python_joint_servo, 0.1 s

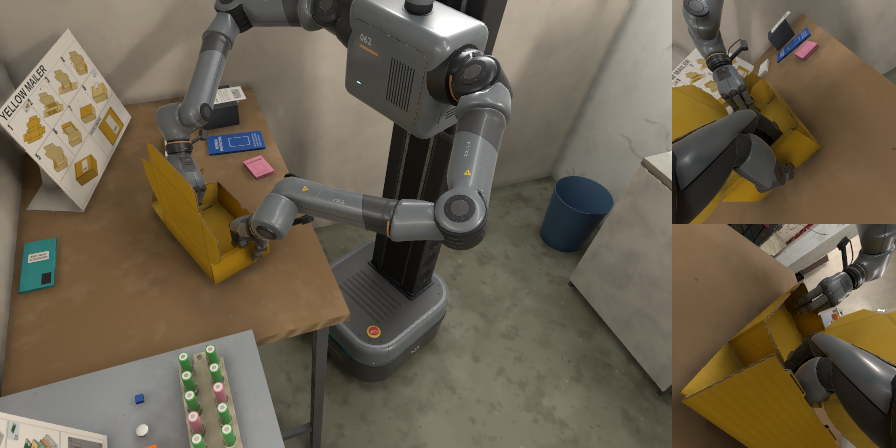R joints 38 74 -60 107 98 -32 -72, 558 -228 837, 41 0 -91, 1 100 1, 0, tips 16 39 123, 24 53 123, 6 53 124, -14 43 56. L joints 54 46 -69 103 82 -48 -38, 517 1 842, 12 0 -99, 8 100 1, 18, tips 17 -34 122, 25 -68 124, 6 -67 124, -13 -42 55. Torso joints 672. Base. Camera 908 673 1743, -48 -49 -72, -75 66 5
right.servo_j([0.665, 1.287, -1.040, 1.868, 1.715, -0.563, -1.254])
right.gripper.move(0.000)
right.move_thumb(0.016, 0.039, 0.123)
right.move_index(0.024, 0.053, 0.123)
right.move_middle(0.006, 0.053, 0.124)
right.move_ring(-0.014, 0.043, 0.056)
left.servo_j([0.934, 0.797, -1.208, 1.792, 1.431, -0.832, -0.656])
left.gripper.move(0.018)
left.move_thumb(0.017, -0.034, 0.122)
left.move_index(0.025, -0.068, 0.124)
left.move_middle(0.006, -0.067, 0.124)
left.move_ring(-0.013, -0.042, 0.055)
torso.move(0.672)
base.move(0.000, 0.000, 0.000)

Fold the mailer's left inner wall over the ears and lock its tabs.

right.servo_j([0.665, 1.272, -1.043, 1.844, 1.724, -0.572, -1.265])
right.move_thumb(0.021, 0.067, 0.110)
right.move_index(0.023, 0.040, 0.117)
right.move_middle(0.006, 0.036, 0.114)
right.move_ring(-0.013, 0.043, 0.056)
left.servo_j([0.930, 0.784, -1.213, 1.761, 1.450, -0.839, -0.673])
left.gripper.move(0.028)
left.move_thumb(0.017, -0.027, 0.123)
left.move_index(0.026, -0.072, 0.124)
left.move_middle(0.006, -0.070, 0.125)
left.move_ring(-0.013, -0.041, 0.068)
torso.move(0.671)
